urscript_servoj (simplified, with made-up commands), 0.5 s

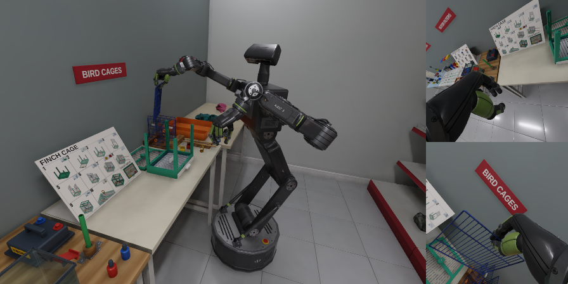R joints 115 30 -91 96 51 -90 71, 599 -142 467, 38 -22 -90, 90 -16 42, 0, tips 15 41 124, 24 51 126, 6 51 125, -10 43 58, -21 42 52. L joints 140 96 -110 122 85 -85 27, 374 410 354, -1 1 -100, -100 0 1, 23, tips 15 -28 124, 23 -65 126, 6 -66 125, -10 -40 66, -21 -38 59. Torso joints 471. Base. Camera 607 1142 691, -24 -88 -41, -97 24 5
right: servoj([2.0046, 0.5209, -1.5873, 1.6765, 0.8891, -1.5721, 1.2449])
right: rq_move(255)
right: set_thumb([0.015, 0.041, 0.124])
right: set_index([0.024, 0.051, 0.126])
right: set_middle([0.006, 0.051, 0.125])
right: set_ring([-0.010, 0.043, 0.058])
right: set_little([-0.021, 0.042, 0.052])
left: servoj([2.4357, 1.6747, -1.9195, 2.1372, 1.4814, -1.4803, 0.4637])
left: rq_move(195)
left: set_thumb([0.015, -0.028, 0.124])
left: set_index([0.023, -0.065, 0.126])
left: set_middle([0.006, -0.066, 0.125])
left: set_ring([-0.010, -0.040, 0.066])
left: set_little([-0.021, -0.038, 0.059])
set_torso([0.471])
set_base([0.000, 0.000, 0.0000])

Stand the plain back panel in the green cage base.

right: servoj([2.0086, 0.1822, -1.6579, 1.3625, 0.8990, -1.7694, 1.4217])
right: set_thumb([0.015, 0.047, 0.122])
right: set_index([0.023, 0.049, 0.124])
right: set_middle([0.006, 0.049, 0.124])
right: set_ring([-0.010, 0.043, 0.057])
right: set_little([-0.021, 0.042, 0.053])
left: servoj([2.4373, 1.6724, -1.9177, 2.1402, 1.4827, -1.4826, 0.4685])
left: set_little([-0.021, -0.039, 0.059])
